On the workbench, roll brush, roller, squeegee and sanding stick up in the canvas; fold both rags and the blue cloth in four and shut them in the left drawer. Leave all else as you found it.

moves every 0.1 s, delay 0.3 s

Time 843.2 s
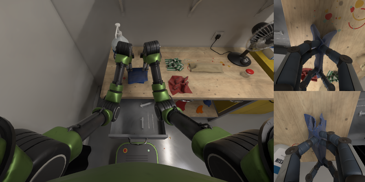C558 R516646391491600500502500400000t500489644i512508646m488506647e541636302 L489646390508600500497500600000t500510645i512492645m488493647e464637301 E500558

R493485477500501499500 L492484478
R493488475500502499500 L491487476
R492492474 L491492475500501501500
R492496473 L490496474
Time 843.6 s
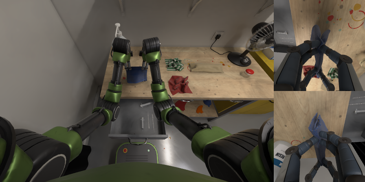C558 R514639385491600500502500400000t500489644i512507646m488506647e540636302 L487639385508600501499499600000t500510645i512492645m488493647e464636302 E500558

R492498473 L490498474
R492499473 L491499474
R492499473500501500500 L491499473499501500500
R492500473 L491500473
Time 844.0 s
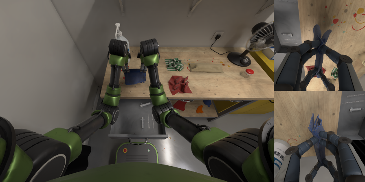C558 R512636377492600500500500400000t500489644i512507646m488506647e538638299 L484636377508600501500499600000t500510645i512492645m488493647e463639299 E500558

R493500475 L491500475
R494500478 L493500478
R496500483 L494499483
R497500487 L496499487
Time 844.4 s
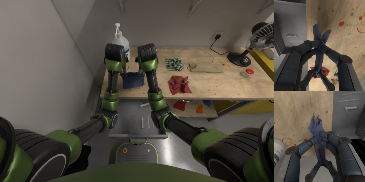C558 R509636368492600501499501400000t500489644i512507646m488506647e537641294 L481636368508600500501500600000t500510645i512492645m488493646e461643294 E500558

hold
hold
hold
hold
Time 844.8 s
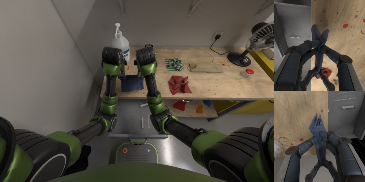C558 R507636363492600501499500400000t500489644i512507646m488506647e536643291 L479636363508600500501500600000t500510645i512492645m488493647e460645290 E500558

hold
R501499498
B498500500
B489503500
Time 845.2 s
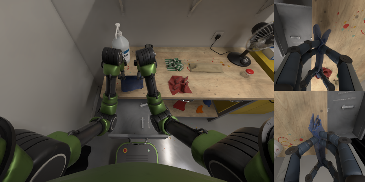C558 R507636362492600500499500400000t500489644i512507646m488506647e536643290 L479636362508600500501500600000t500510645i512492645m488493647e460645290 E500558

L499499498 B476506500
B462509499
B451511499
B444513500
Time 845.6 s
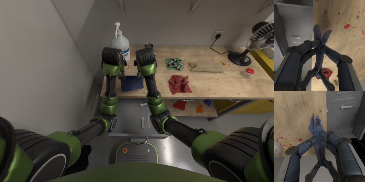C559 R507637361491600500499500400000t500489644i512507646m488506647e536643290 L479637361508600499501501600000t500510645i512492645m488493647e460645289 E500558

B442514500
R500501501500501500500 B445514499
B451512499
B460509500
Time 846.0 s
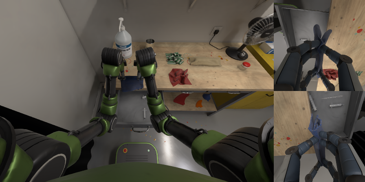C558 R507636362492600500499500400000t500489644i512507646m488506647e537644294 L479636362508600500501500600000t500510645i512492645m488493647e461646293 E500558

B472507500
B486504500
hold
hold
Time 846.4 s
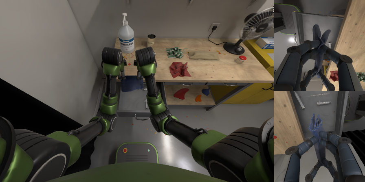C558 R507636363492600500499500400000t500489644i512507646m488506647e537643294 L479636363508600500501500600000t500510645i512492645m488493646e461646293 E500558

hold
hold
R501497495
hold
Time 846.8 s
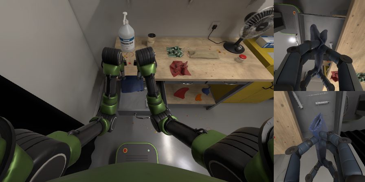C558 R507637363491600500499500400000t500489644i512507646m488506647e536643290 L479637363508600500501500600000t500510645i512492645m488493646e460645290 E500558

hold
hold
hold
hold
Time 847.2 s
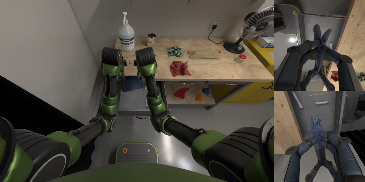C558 R507636362491600500499500400000t500489644i512507646m488506647e536643291 L479636362508600500501500600000t500510645i512492645m488493646e460646290 E500558

hold
hold
R500499498 L500499498
hold
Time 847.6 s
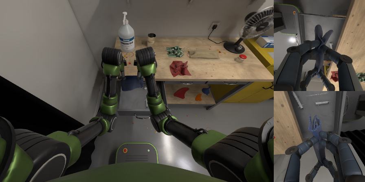C558 R507636362491600500499500400000t500489644i512507645m488506647e536643290 L479636362508600500501500600000t500510645i512492645m488493646e460645290 E500558

hold
hold
hold
hold
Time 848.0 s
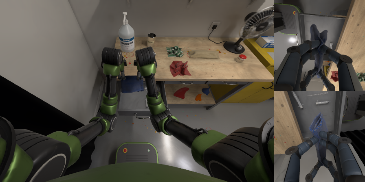C558 R507636362491600500499500400000t500490644i512507645m488505646e536643291 L479636362508600500501500600000t500510645i512492645m488493646e460646290 E500558

hold
hold
hold
hold
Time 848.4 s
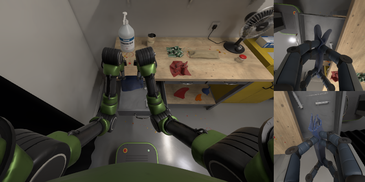C558 R507636362491600500499500400000t500490644i512507645m488505646e536643291 L479636362508600500501500600000t500510645i512492645m488493646e460646290 E500558

hold
hold
hold
hold
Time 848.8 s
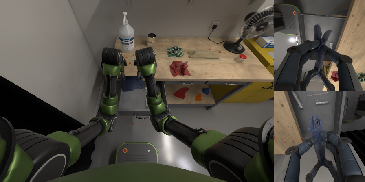C558 R507636362491600500499500400000t500490644i512507645m488505647e536643291 L479636362508600500501500600000t500510645i512492645m488493646e460646290 E500558

hold
hold
hold
hold
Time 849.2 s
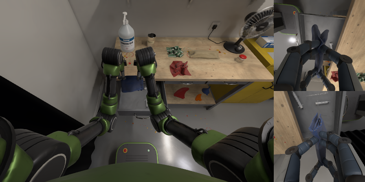C558 R507636362491600500499500400000t500490644i512507645m488505647e536643291 L479636362508600500501500600000t500510645i512492645m488493646e460646290 E500558

hold
hold
hold
hold
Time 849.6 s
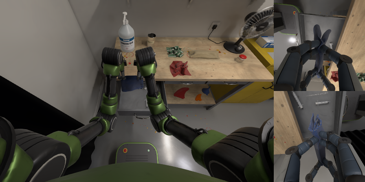C558 R507636362491600500499500400000t500490644i512507645m488505647e536643291 L479636362508600500501500600000t500510645i512492645m488493646e460646290 E500558

hold
hold
hold
hold
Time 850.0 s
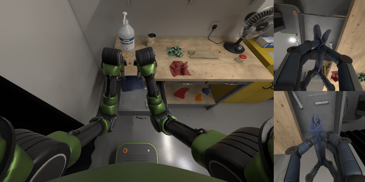C558 R507636362491600500499500400000t500490644i512507645m488505647e536643291 L479636362508600500501500600000t500510645i512492645m488493646e460646290 E500558

hold
hold
hold
hold
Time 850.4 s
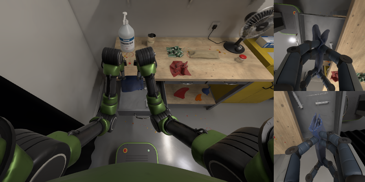C558 R507636362491600500499500400000t500490644i512507645m488505647e536643291 L479636362508600500501500600000t500510645i512492645m488493646e460646290 E500558

hold
hold
hold
hold
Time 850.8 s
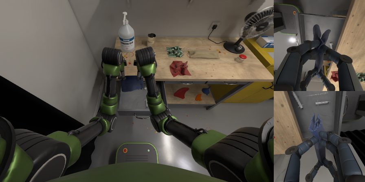C558 R507636362491600500499500400000t500490644i512507645m488505647e536643291 L479636362508600500501500600000t500510645i512492645m488493646e460646290 E500558

hold
hold
hold
hold
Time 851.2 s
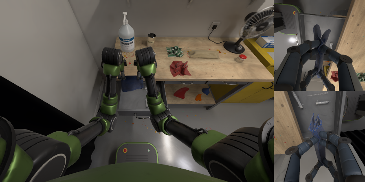C558 R507636362491600500499500400000t500490644i512507645m488505647e536643291 L479636362508600500501500600000t500510645i512492645m488493646e460646290 E500558

hold
R501500494 L500500495
R500501489 L499501489
R500503482 L499502482
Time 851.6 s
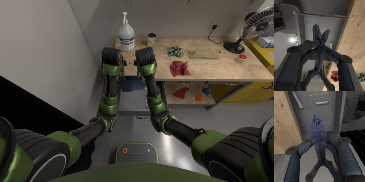C558 R507636362491600500499500400000t500490644i512507645m488505647e536643291 L479636362508600500501500600000t500510645i512492645m488493646e460646290 E500558

R499503477 L499503477
R499504474 L499504474
R499504473 L498504473
R499505474 L498505473
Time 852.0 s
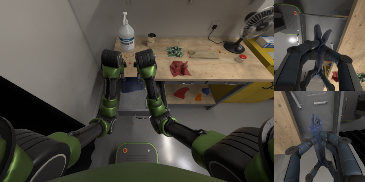C558 R506637358491600500499500400000t500490644i512507645m488505647e536644288 L479637358508600500501500600000t500510645i512492645m488493646e460647288 E500558

R500505474 L499505474
R500506474 L499505474
R500506474 L499505474
R500506474 L499506474
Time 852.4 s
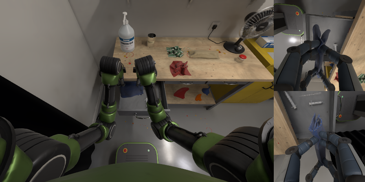C558 R506639350491600500499500400000t500490644i512507645m488505647e537648283 L479639350508600500501500600000t500510645i512492645m488493646e459650281 E500558

R500506474499500500500 L500506474499500500500
R501506474498500500500 L500506474498500500500
R501506474498500500500 L500506474
R501506474498500500500 L500506474498500500500
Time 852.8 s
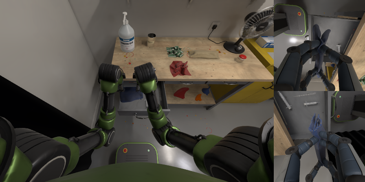C558 R506641341491600500499500400000t500490644i512507645m488505647e539651276 L478641341508600500501500600000t500510645i512492645m488493646e457653274 E500558

R501507474497500500500 L500507474497500500500
R501507474497500500500 L500507474497500500500
R500508474497500500500 L500508475497500500500
R500509475497500500500 L500509475497500500500
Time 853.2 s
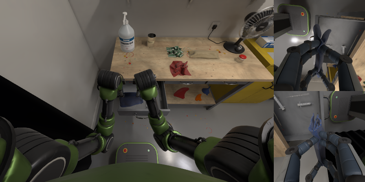C558 R506643333491600498499498400000t500490644i512507645m488506647e541653270 L478643332508600498501502600000t500510645i512492645m488493646e456655267 E500558

R501510476497500500500 L500510476497500500500
R501511477497500500500 L500511476497500500500t500470481
R501513477497500500500 L500513477497500500500
R501515478497500500500 L500515479497500500500
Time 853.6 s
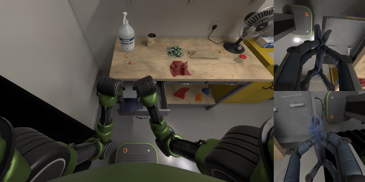C558 R506646324491599495499495400000t500490644i512507645m488506647e543655265 L478646324508600494501506600000t500509644i512492645m488493646e454657261 E500558

R500517480497500500500 L500517481497500500500
R500520484497500500500 L500519484497500500500
R501522489497500500500 L500522488497500500500
R501524493497500500500 L500524493497500500500
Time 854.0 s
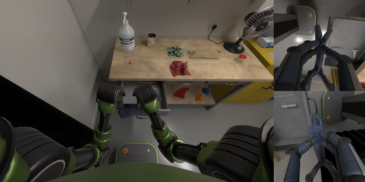C558 R506651317491599491499491400000t500490644i512507646m488506647e547657259 L478651317508599491501509600000t500508644i512492645m488493646e451658253 E500558

R501525497497500500500 L500525498497500500500
R500524503 L500524503
R500522508 L500522508
R501519514 L500519514
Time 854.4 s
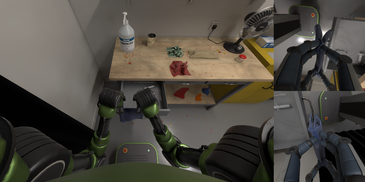C558 R506658313491599488499488401000t500490644i512507646m488506647e551658253 L478659313508599487501513599000t500508644i512492645m488493646e447658245 E500558

R501516518 L500516518500500500500
R501513521499500500500 L500512522
R501510523 L500510523499500500500
R501509524 L500509524
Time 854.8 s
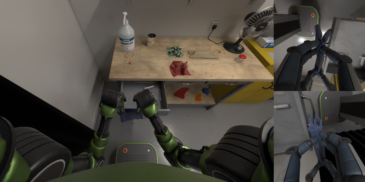C558 R506666316491599486499486401000t500490644i512507646m488506647e553658251 L478666316508599485501514599000t500508644i512492645m488493646e446658242 E500558

R500509524499501500500 L500509524499500500500
R500510523 L500510523499500500500
R500510523499500500500 L499510523499500500500
R501511523499500500500 L499511523499500500500
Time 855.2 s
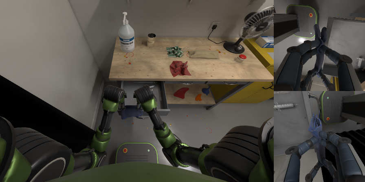C558 R506670324491598485499485401000t500490644i512507646m488506647e552658254 L479670324508598484501516599000t500508644i512492645m488493646e448658247 E500558

R501511523498500500500 L500511522498500500500
R501512522 L500512522
R500513521499500500500 L500513522
R500514520499500500500 L500514521499500500500
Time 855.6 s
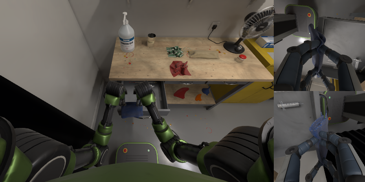C558 R506674333491598483499483402000t500490643i512507646m488506647e549657259 L478674333508598482501518598000t500508644i512492645m488493646e450658253 E500558

R501515520 L500515519
R501516519499500500500 L500516519499500500500
R501517519 L499517518499499500500
R500517518499500500500 L499517518
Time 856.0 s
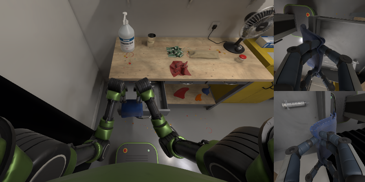C558 R506678340491598481499480402000t500490643i512507646m488506647e548656263 L478679340508598480501520598000t500508644i512492645m488493646e451657258 E500558

R500518518 L500517518499500500500
R501518517499500500500 L500518517
R501518517 L500518517499500500500
R501518517 L500518517
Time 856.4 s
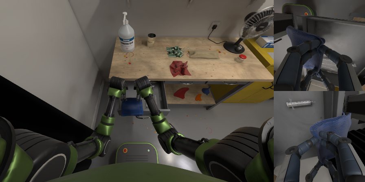C558 R506685347491597479499479402000t500490643i512507646m488506647e546655267 L478685347508597479501521598000t500508644i512492645m488493646e452656263 E500558

R500517517 L500517517
R500517517 L499517517501500500500
R500518517 L499518517
R501518517 L500518517
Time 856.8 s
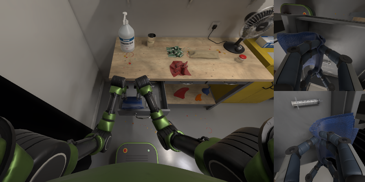C558 R506691353491597478499478403000t500490643i512507646m488506647e545654271 L478691353508597477501523597000t500508644i512492645m488493646e453655267 E500558

R501518517 L500518517
R501518517502500500500 L500518517502500500500
R500518517 L500518517
R500518517503500500500 L500517517504500500500
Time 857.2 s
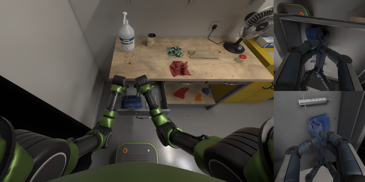C558 R506698359491597478499478403000t500490643i512507646m488506647e544652275 L478698359508597477501523597000t500508644i512492645m488493646e454654271 E500558

R500517517505500500500 L499517516505500500500
R501517517506501500500 L499517517506500500500
R501517517507501500500 L500517517506500500500
R501516518507500500500 L500516518507500501500
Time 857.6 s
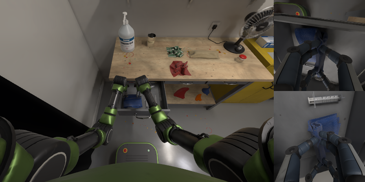C558 R505704366491598480499480402000t500490643i512507646m488506647e543650279 L478704366508598480501520598000t500508644i512492645m488493646e454653275 E500558

R501515518508500500500 L500515518508499501500
R501512517508500500500 L500512517508499500500
R501510515507500500500 L500510515507500500500
R500507512506500500500 L499507512506500500500
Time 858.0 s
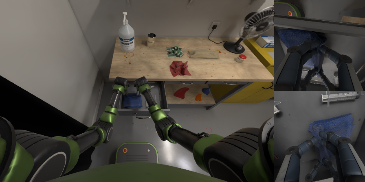C558 R505710372491599487499487401000t500490643i512507646m488506647e543650281 L478710372508599487501513599000t500508644i512492645m488493646e455652277 E500558

R500505509 L499504509
R500502505503500500500 L499502505503500500500
hold
hold
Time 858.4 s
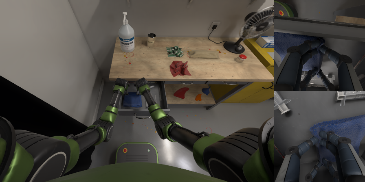C558 R505714378491599495499495400000t500490644i512507646m488505646e542649283 L478714378508600495501505600000t500508644i512492645m488493646e455651279 E500558

R501499499
hold
hold
R501500500t500528483m500475486 Lt500472482i500522489m500524487
Rt500519490i500487493m500485491 L500499500t500481489i500513494m500515492
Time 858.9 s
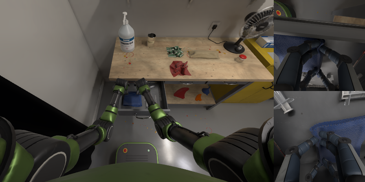C558 R505714379491600497499497400000t500490644i512507646m488505646e542649283 L478714379508600496501504600000t500508644i512492645m488493646e455651279 E500558

R501499500t500500498i500504499m500504498 Lt500501498i500497499m500497498
R501498500t500486502i500516501m500517500 L500498500t500515501i500485501m500484500
Rt500483502i500517501m500519500 Lt500518502i500483502m500482501
R500497500t500484502i500514501m500517501 Lt500518502i500485502m500484501
Rt500494501i500506501m500507501 L501497499t500507501i500493501m500493501
R499496499t500499500 L501496499t500501500i500498500m500498500
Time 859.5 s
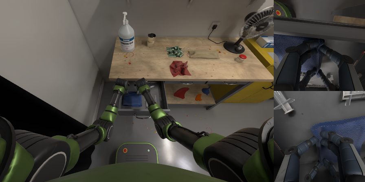C558 R506714379491600497499497400008t500487643i512513645m488511646e542648283 L478714379508600496501504600007t500512643i512488645m488489645e455651279 E500558

R500496499t500502500m500499500 L501495499t500498500m500501500
R500495499i500499500 L500495499
R500494499t500501500 L500494499
R500492498 L500493498
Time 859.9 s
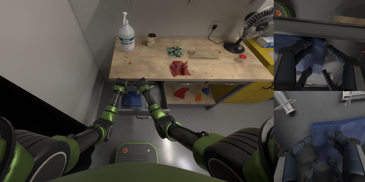C558 R506714379491600497499497400035t500473645i512525647m488526647e542648283 L478714379508600496501503600035t500527646i512475647m488475647e455651279 E500558

R500491498 L500491498
R500489497 L500490497
R500488496 L500487497
R500487496 L500487496
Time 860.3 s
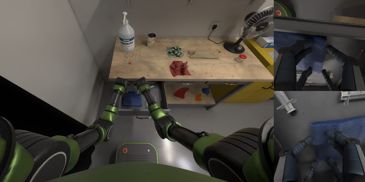C558 R506712379491600497499497400033t500474645i512525647m488525647e542649283 L478712379508600496501503600033t500526645i512475647m488475647e455651279 E500558

R501491496 L500490497
hold
R500498499
hold
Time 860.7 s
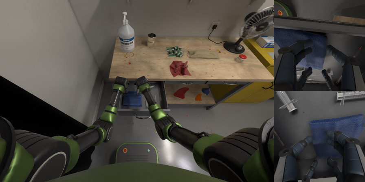C558 R505708378491600497499497400033t500474645i512525647m488525647e543649282 L478708378508600497501503600033t500526645i512475647m488475647e455652278 E500558

hold
R501493497501501499500i500499500 L500493497
R501485495t500504499i500495499m500496499 L501487496501499500500t500495499i500504499m500504499
R503476492502501499500t500501500i500499500m500498500 L501480493502499500500t500498500i500502500m500502500
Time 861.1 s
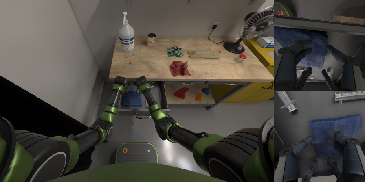C558 R505707378491600497499497400033t500474645i512525647m488525647e543649282 L478707378508600496501504600033t500526645i512475647m488475647e455652278 E500558

R504470490503501499500t500506499i500495499m500496499 L501475491503499501500t500494498i500505499m500505499
R507468488502502498500t500499501i500501500m500500501 L500472489502499501500t500501500i500500501m500499500
R509468487501502498500 L500470489502498501500
R512468488500503499500 L499470489501497501500t500503501
